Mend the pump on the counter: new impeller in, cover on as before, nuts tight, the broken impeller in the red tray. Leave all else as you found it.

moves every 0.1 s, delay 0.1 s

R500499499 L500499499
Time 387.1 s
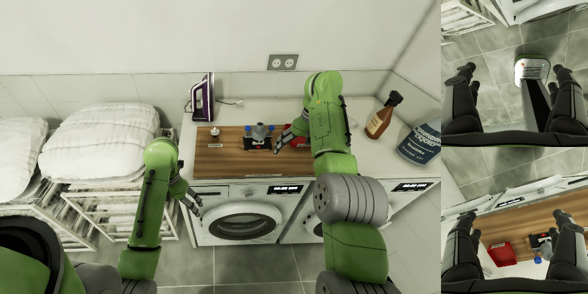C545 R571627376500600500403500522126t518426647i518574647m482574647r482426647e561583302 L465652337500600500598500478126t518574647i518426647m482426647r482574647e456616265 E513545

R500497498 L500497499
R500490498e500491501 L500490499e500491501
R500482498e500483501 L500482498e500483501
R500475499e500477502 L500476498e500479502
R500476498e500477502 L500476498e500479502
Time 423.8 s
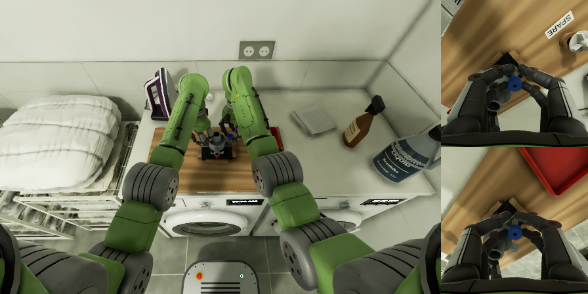C555 R514655382500600500576500435004t518488644i518508642m482520646r482481646e534604308 L481655374500600500424500565004t518513644i518493643m482482646r482520646e463601299 E500554

Rt500492502i500512503 L499499497i500487503m500495501r500502500
Rm500503501r500496501 Lm500496501r500502500
Rm500502500r500498500
Rm500501500r500499500 Li500499500m500499500
Lr500499500
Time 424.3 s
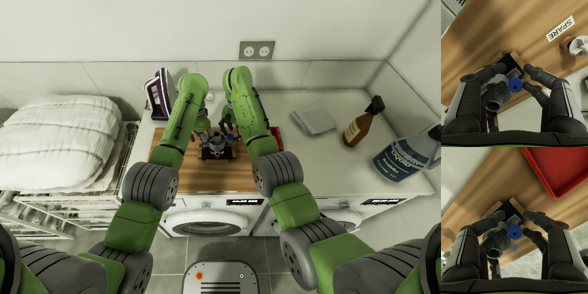C554 R514655383500600500577500437029t518477646i518522646m482523647r482477647e534604308 L481655374500600500423500564029t518522646i518477647m482477647r482524646e463601299 E500554

hold
L501500499
hold
L500499499
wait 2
R502499496500524500500e500498502 L498499502501524500500e500508505
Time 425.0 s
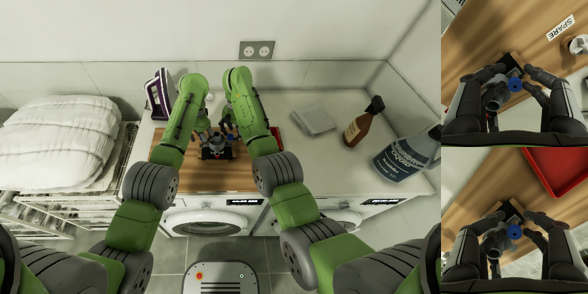C554 R514655383500600500577500436029t518477646i518523646m482523647r482476647e534604308 L481655375500600500423500564029t518522646i518477647m482477647r482523647e463601299 E500554

R505499492500549500500 L496499505501548500500
R505500490500558500500 L496499506500557500500
R502499490500558500500 L497499507500558500500
R500500490500559500500 L499500507500559500500
R499500490500559500500 L502499508500559500500
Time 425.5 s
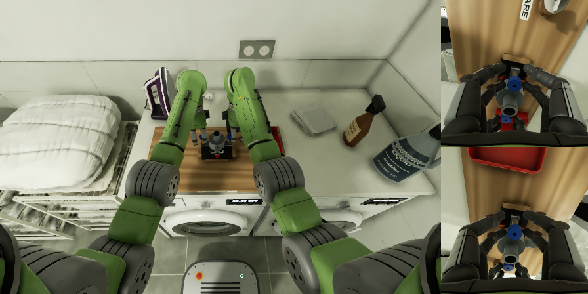C554 R516654379500600500509500400030t518477646i518523646m482523647r482476647e535607306 L479654378500600500491500600029t518522646i518477647m482477647r482523647e463604303 E500554

R497499490499559500500 L504499507501559500500
R496499492499554500500t500502500i500498500m500497500r500503500 L505499505501555500500t500498500i500503500m500503500r500497500
R497499495500534500500t500505500i500496500m500494500r500505500 L503499502500535500500t500495500i500505500m500505500r500495500
R499499497500508500500r500505500 L501499500500509500500m500505500
R502499501500477500500t500501500i500500501m500498499r500501500 L498499496501477500500t500499499i500502499m500503499r500498499
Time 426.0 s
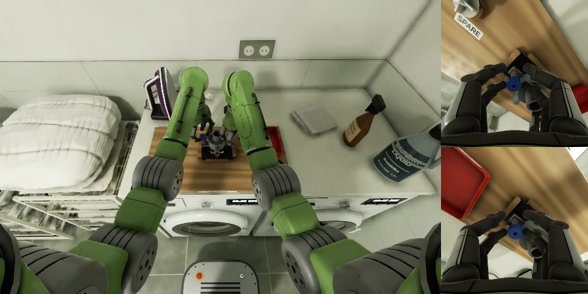C554 R514654376500600500424500435026t518479646i518521646m482522647r482479647e535613304 L481654381500600500576500565025t518520646i518479647m482478647r482521647e464606307 E500554

R504500505500454500500t500502499i500496499m500494498r500505498e502494506 L496499493501453500500t500497498i500506497m500508497r500493497
R504499507500443500500t500505498i500491497m500489496r500511496e501492507 L496499491500442500500t500494498i500510496m500513496r500489496e498496497
R503499507500441500500t500507497i500488495m500486495r500513495 L497499490500441500500t500494498i500510497m500512496r500488496
R501499508500441500500 L499499490500441500500m500512496r500488496
R499498507501442500500i500496498 L501499489500441500500i500503499
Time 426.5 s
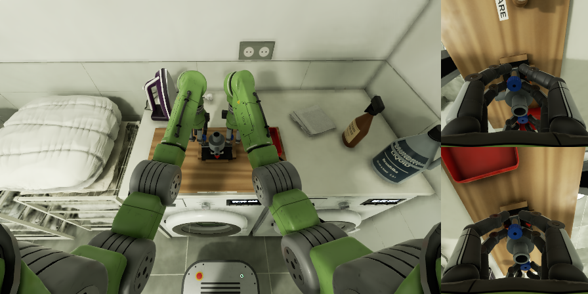C554 R516656379500600500492500400011t518486645i518512644m482520647r482481646e535611306 L479656378500600500508500600008t518513644i518489643m482481646r482519646e463607303 E500554

R498498507501442500500i500499500r500512496 L503499490500442500500
R496498506501445500500 L504499491500446500500
R497498503501465500500t500497501i500504502m500491497r500508497 L503499494500466500500t500503501i500496501m500507497r500491497
R500498499501491500500t500492502i500510503m500498499r500501499 L501499497499492500500t500507502i500490503m500501499r500498499
R503499496500523500500t500490503i500513504m500503500r500497501 L498499501499522500500t500510503i500486504m500496500r500503500
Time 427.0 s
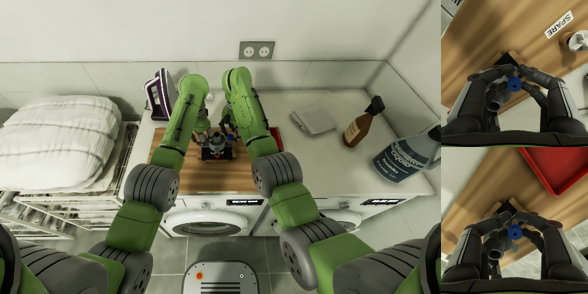C555 R514656382500600500576500435006t518488644i518509643m482520647r482481646e534605308 L481655375500600501424499565005t518513644i518492642m482481646r482520646e463603299 E500554

R505499493500547501500t500492502i500511503r500497500 L496499504500546500500t500508502i500488503m500496501
R504499491500557501500m500503500r500497500 L496499506500557500500m500496501r500502500
R503500489500559500500r500498500 L498499507500559500500
R501499490500559500500 L499500507500559500500m500499500
R499499490500559500500 L501500507500559500500
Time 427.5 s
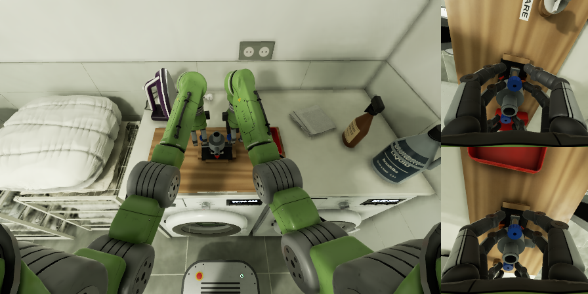C554 R516656379500600500509500400029t518477646i518522647m482523647r482477646e535610306 L479655378500600500490500600029t518523647i518478646m482477647r482523646e463605303 E500554

R497500491499559500500 L503499507500559500500
R495500492499555500500t500502500i500497500m500497500r500502500 L505499506500555500500t500497500i500502500m500503500r500498500
R496499495500534500500t500504500i500495500m500495500r500504500 L504499503501535500500t500495500i500504500m500505500r500496500
R499499497500508500500t500504500r500504500 L501499499501509499500t500495500m500505500
R503499501500477500500t500499500i500499500m500499500r500501500 L498499495500478499500i500504500m500501500r500496500
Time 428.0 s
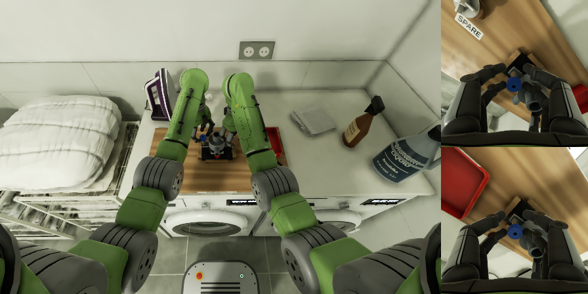C555 R514656376500600501424500435026t518479646i518521647m482522647r482478646e534615304 L481656381500600500576500565025t518520647i518479646m482478647r482522646e465608307 E500554

R505499504500453500500t500502499i500495498m500495498r500504498 L496499493500453500500t500498499i500503499m500505498r500497499
R504499506500443500500t500505498i500491496m500490496r500510497 L496499491500442501500t500496498i500507497m500510496r500492497
R503499508500441500500t500508497i500488495m500487495r500512495 L498499490500441500500t500493497i500510496m500514495r500488496
R501498508500441500500i500492497r500512496 L499499490500441500500r500488496
R499498507501442500500t500503499m500488496 L501499490500441500500
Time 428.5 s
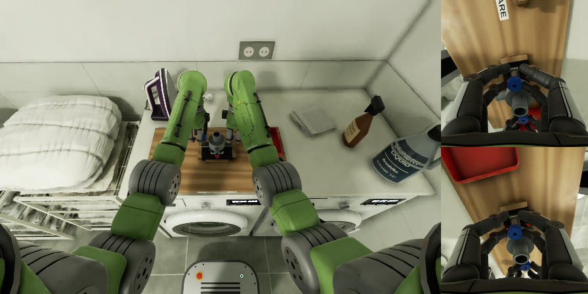C554 R516656379500600500492500400010t518485644i518511643m482520646r482481646e535611306 L479656378500600500509500600011t518514645i518487644m482481646r482520646e463605303 E500554

R497498507501442500500i500499500 L503499490500441500500
R496498505501445500500 L504499491500445500500
R497498502501465500500t500497501i500504502m500492498r500507498 L502499494500466500500t500503501i500497501m500508497r500492497
R500498499501492500500t500493503i500510504m500498500r500501500 L500499497499492500500t500508502i500490503m500501499r500498499
R503498496500523500500t500490503i500514504m500503501r500497501e500500501 L497499500499522500500t500511503i500486504m500496501r500502500e500506507
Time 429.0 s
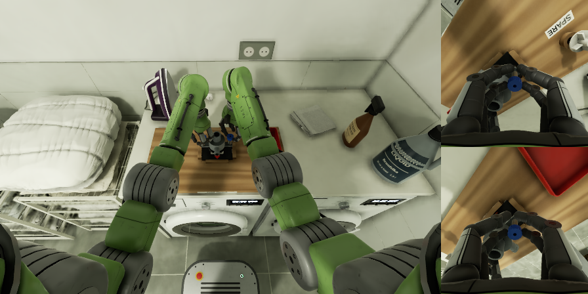C555 R514656382500600500576500435005t518487644i518508643m482519646r482481646e534605308 L481656375500600501424499565004t518511644i518491642m482482646r482520646e463602299 E500554

R505499493500546500500t500492502i500512503m500503501r500496501 L495499504500546500500t500509502m500495500r500503500
R504499490500557500500m500503500 L496499506500558500500m500496501
R502499490500559500500 L498498508500559500500
R500500490500559500500m500501500 L500499508500559500500
R499501490500558500500 L502499508500559500500
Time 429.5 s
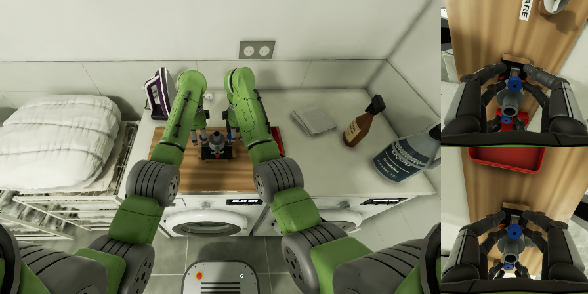C554 R516654379500600501509501400029t518477647i518522647m482523647r482477647e535608306 L479654378500600500491500600028t518522646i518478646m482477647r482523646e463604303 E500554

R497500491500559501500 L503499506501559500500m500501499
R496499492499555501500t500503500i500497500m500497500r500504500 L504499505501555500500t500498500i500502500m500503499r500498500
R497499494499534500500t500505500i500495500m500494500r500506500 L503499502500535500500t500496500i500504500m500505500r500496500
R499499497500508500500t500505500 L501499500500508500500t500496500i500504500
R502499501500477500500t500502499i500496498m500495498r500504498 L498500496501477500500t500497500i500503500m500504500r500496500
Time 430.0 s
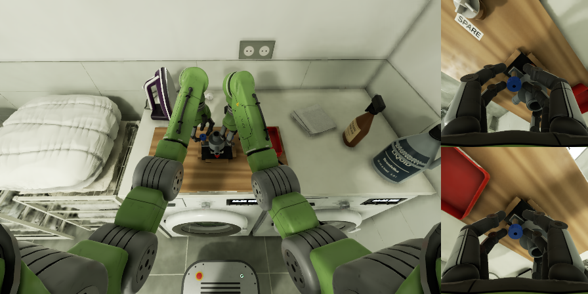C554 R514654376500600500424500435025t518480647i518520647m482522647r482479647e535614304 L481654381500600500576500565025t518521646i518479646m482478646r482522646e464607307 E500554

R504499505500453500500t500504498i500492497m500491496r500509496 L496500493501453500500t500499500m500503499r500498500
R504499507500443500500t500501500i500499500m500496499r500503499 L497499491500443500500t500496499i500506498m500508497r500493498
R503499508500441500500t500500501i500502501r500503500 L498499490500441500500t500493497i500511496m500513495r500488496
R501499508501441500500m500496500 L500499490500441500500t500493497i500511496m500513495
R499499507501441500500r500504500 L501499490500441499500i500507497r500488496
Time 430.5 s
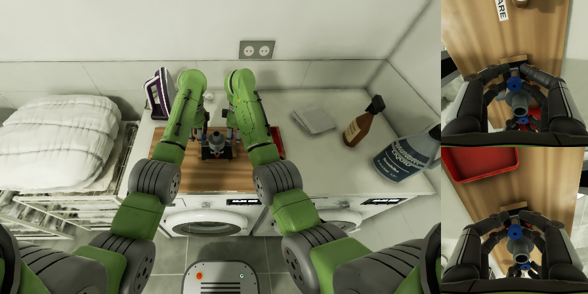C554 R516654379500600499492499400016t518483646i518516646m482521647r482480647e535609306 L479654378500600500509500600012t518515645i518486645m482481646r482520646e463605303 E500554

R497499506501441500500m500494499 L503499490500441500500i500502499m500512496
R496499506501445500500t500497500i500504500m500497499r500501499 L505499491500445500500
R497499503501466500500t500494500i500506500m500500499r500498499 L503499494500465500500t500503501i500496501m500508497r500492497
R499499500501488500500t500495500m500501499 L501499497t500508502i500490503m500501499r500498499
R501499498500498500500r500498499 Lt500511503i500486504m500496501r500502500
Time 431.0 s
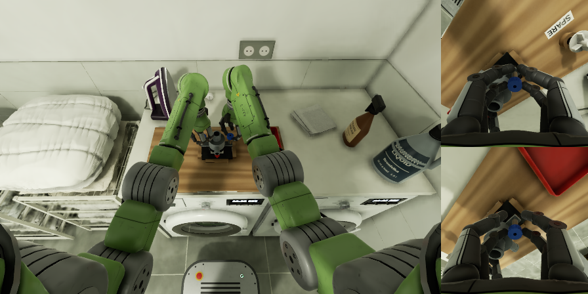C555 R514654382500600500576500435024t518480647i518520646m482521647r482480647e534603308 L481654375500600501424499565003t518511643i518492642m482482646r482520646e463601299 E500554

Rm500500499r500498500 Lt500509503i500488504m500496501r500503501
Rm500501500 Lt500505501m500496501
Lm500498500r500501500
Lt500501500
R500500499m500501500 Li500499500
R501500497500513500500 L499499500500513500500
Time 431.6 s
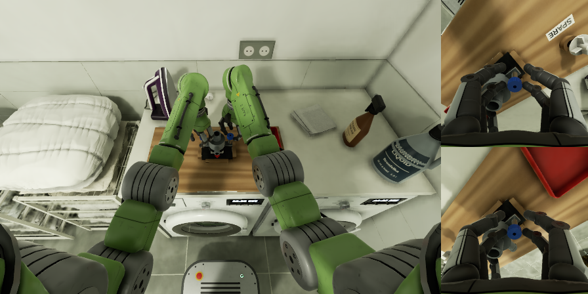C554 R514654382500600500577500437030t518477647i518523646m482522646r482477646e534603308 L481654375500600500423500564029t518523646i518478647m482477647r482523647e463600299 E500554

R503499494500536500500 L497499503500536500500
R505499492500553500500 L496499505500552500500
R504499491500558500500 L496499507500558500500
R502500490500559500500 L498499507500559500500
R499499490500559500500 L501499507500558500500
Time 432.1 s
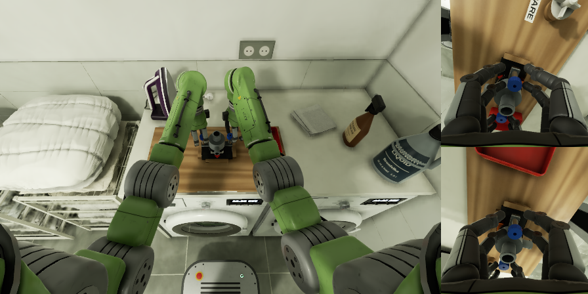C554 R516654380500600500520500402030t518477647i518523646m482523646r482477646e535608306 L479654377500600500480500598030t518523647i518477647m482477646r482523647e463603302 E500554

R497499490499559500500 L503499507500559500500
R496499491499558500500 L505499507501559500500
R496500493500545500500t500505500i500496500m500496500r500505500 L504499504501546500500t500495500i500506500m500505500r500495500
R498500496500522500500 L502499501500523500500
R501499499500493500500i500496500m500496500 L499499497500493500500t500495500m500505500r500495500e500502500
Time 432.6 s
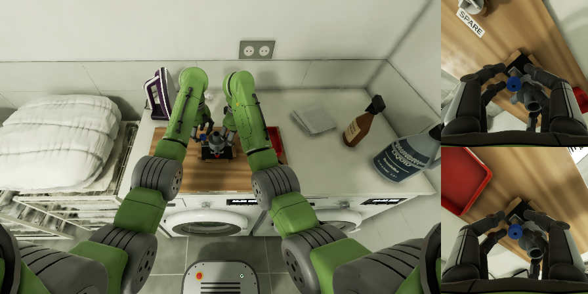C554 R514654376500600501426500432029t518478647i518523646m482522646r482478647e535614304 L481654381500600500574500568028t518522647i518478647m482478646r482522647e464606307 E500554

R504499503500464500500i500499500m500498500 L496499494501463500500t500498499i500504498m500504499r500496499
R505499506500446500500t500503499i500495499m500493498r500507498 L496500491501446500500t500496498i500507497m500509497r500492497
R504499507500441500500t500507497i500490497m500488496r500512496 L497499490500441500500t500499500i500499500m500503500r500497500
R502499507500442499500t500508497i500489496m500486495r500514495 L499499490500441500500t500501501i500498501m500503500r500497500
R500498507501442500500t500505498r500513495 L501499490500441500500m500503500r500496500
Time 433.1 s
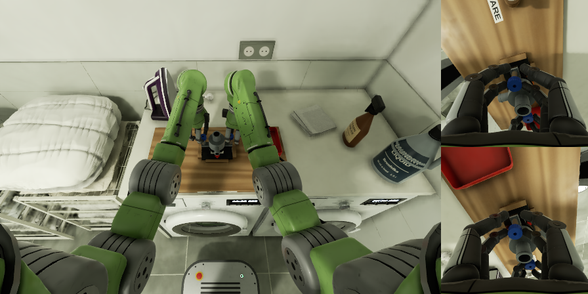C554 R516655378500600500481500402015t518485646i518516645m482520647r482481647e535610305 L479655379500600500519500598014t518516645i518486645m482480647r482520647e463605304 E500554

R498498507501441500500t500495502i500506503m500497500r500502500 L503499490500441500500m500504499r500495499
R496498507501441500500t500493503m500497500 L504499491500441500500m500505499
R496498504501454500500t500489502i500513503m500502500r500496500 L504500492500455500500t500505500i500494500m500499499r500500498
R499499501500477500500t500492501m500502500 L502500495499478499500m500498499
R501499498500507500500m500502499r500496499 L499500499499507499500m500497499r500500498
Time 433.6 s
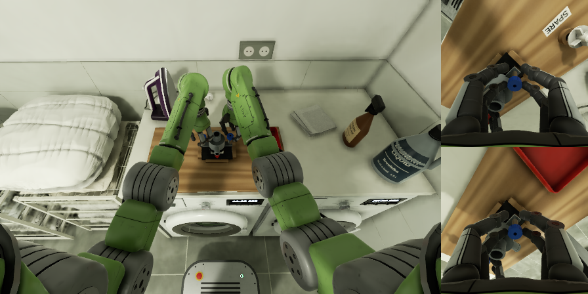C554 R514655382500600500574500433019t518482646i518517646m482521647r482480647e534604308 L481655375500600501426499568020t518519647i518482646m482481647r482521647e463601299 E500554

R504499494500537500500r500498499e500501501 L496499504500536500500t500502500e499508508
R505500491500553500500r500499500 L496499506500553500500m500498500
R504499490501558500500r500501500 L497499507500558500500r500501500
R502499490500559500500 L499498507501559500500
R500500489500559500500 L501499507501559500500r500501501
